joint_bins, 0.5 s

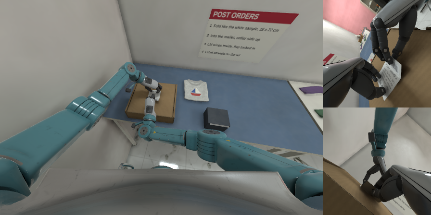R joints 41 -8 -91 57 -57 -83 111, 522 66 103, 83 -8 -55, 54 -6 84, 0, tips 13 41 123, 17 50 125, 4 51 125. L joints 56 7 -37 45 71 -66 -93, 600 56 95, 33 -10 -94, 14 99 -6, 26, tips 14 -26 124, 21 -67 125, 4 -67 125. Torso joints 376. Base. Camera 116 1 620, 56 1 -83, 1 -100 0

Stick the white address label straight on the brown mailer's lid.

128 128 128 128 128 128 128 0 128 114 134 125 144 134 127 136 130 128 128 128 128 128 128 128 69 129 128 129 128 128 128 128 128 128 128 128 128 128
